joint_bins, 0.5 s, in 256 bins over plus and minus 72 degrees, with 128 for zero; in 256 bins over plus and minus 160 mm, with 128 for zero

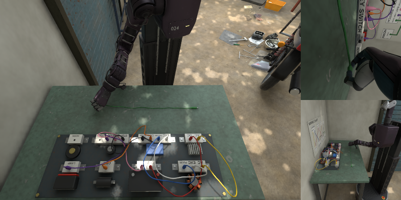R joints -32 12 31 126 -20 -60 -9, 237 -478 22, -21 -74 -64, 96 -29 2, 1, tips 15 29 90, 15 48 92, 5 37 57, -8 34 51, -18 34 46. Torso joints 694. Base. Camera 688 -334 636, -54 17 -83, 31 95 0

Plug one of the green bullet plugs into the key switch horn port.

145 132 147 142 157 98 138 0 126 120 134 126 135 135 128 129 126 128 129 126 128 129 127 128 128 128 128
